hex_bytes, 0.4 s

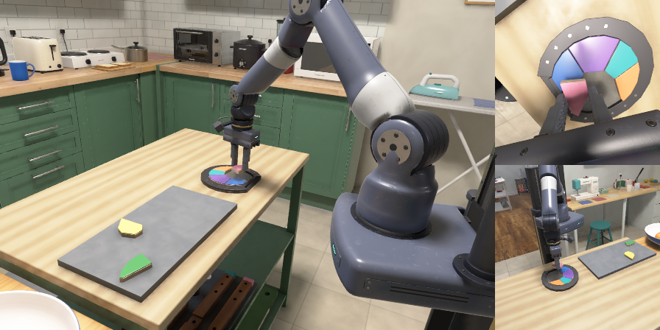R 0 442 1025, 0 100 0, -79 0 62, 33. Base. Camera 1306, 2 40 92, 100 -6 0

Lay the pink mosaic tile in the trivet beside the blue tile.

6E57CA8C280B7F1547FD0800800800
